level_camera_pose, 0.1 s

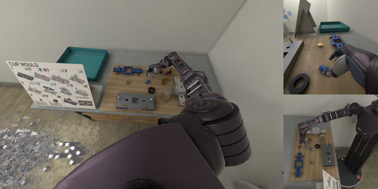R 58 563 452, -36 76 -54, -84 0 55, 23, tips 13 14 105, 13 62 105, 5 37 62, -8 34 55, -18 33 49. Base. Head -28 62. Camera 622, 0 88 47, 100 0 0
R515641363464576446416500555023t500500500i500500500m500500500r500500500l500500500 B500500500 E500500

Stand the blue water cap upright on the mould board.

R515641363464575444416500555021t500502500i500501500m500499501r500500501l500500501
